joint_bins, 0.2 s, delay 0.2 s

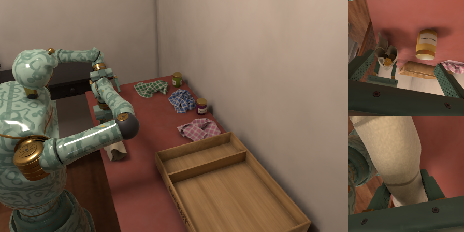R joints 115 5 -90 107 -115 108 -23, 393 46 75, 1 -1 -100, 100 0 1, 52. L joints 98 88 -77 121 154 -78 -36, 426 265 125, 7 -74 -67, 100 9 1, 110. Torso joints 197. Base. Camera 308 -1020 906, 28 75 -60, 93 -35 -1

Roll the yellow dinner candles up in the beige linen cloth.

126 128 125 123 127 125 124 105 127 128 127 129 126 131 126 255 128 128 128 128
